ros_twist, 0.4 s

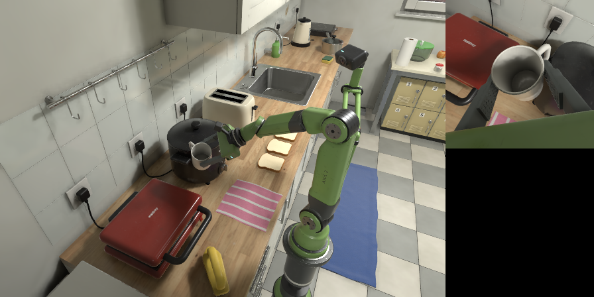R 420 -26 1158, 78 28 -56, 53 -76 37, 70. Camera 17 647 1797, 34 -71 -62, -90 -43 0

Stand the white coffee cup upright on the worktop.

twist: {linear: {x: -0.040, y: -0.022, z: -0.130}, angular: {x: 0.43, y: 0.41, z: 0.34}}
gripper: {position: 0.050}
